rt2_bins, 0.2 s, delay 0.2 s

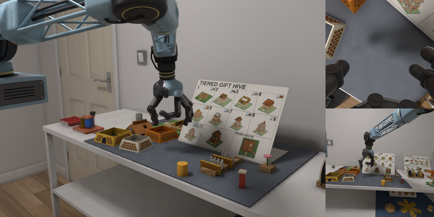R 628 -199 140, 17 7 -98, 53 -85 3, 96, tips 0 -61 176, 30 71 178, 0 58 178, -30 -25 119. Camera -246 -942 443, 73 65 -22, 66 -75 -2

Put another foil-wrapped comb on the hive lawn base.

0 117 92 128 129 127 103 94 128 128 128 128 128 128 128 128 128 128 128 128
